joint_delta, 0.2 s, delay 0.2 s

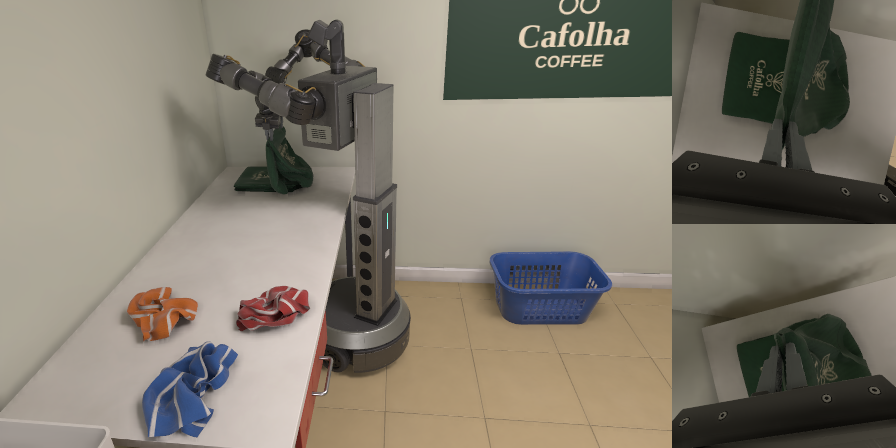R joints 118 12 -127 109 -69 3 68, 540 -205 1075, 23 -28 -93, -91 -40 -11, 7. L joints 111 7 -111 119 -54 -8 -47, 455 -11 1074, 22 -27 -94, -91 -39 -10, 7. Torso joints 826. Base. Camera -955 1695 1723, 47 -75 -46, -86 -51 -4

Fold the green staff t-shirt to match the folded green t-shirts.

R566532519583485540531499 L555486548543483541579499 B500500500
